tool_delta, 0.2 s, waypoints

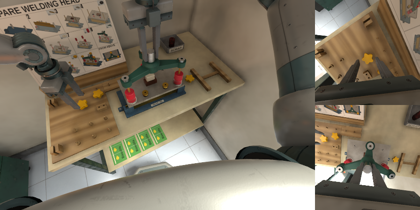R -25 309 402, 0 100 0, 90 0 44, 31. L -358 491 329, 0 100 0, -6 0 100, 61. Base. Camera 548, 0 85 52, 100 0 0

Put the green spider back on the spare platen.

R499500504500500500469 L500500500 B500500500
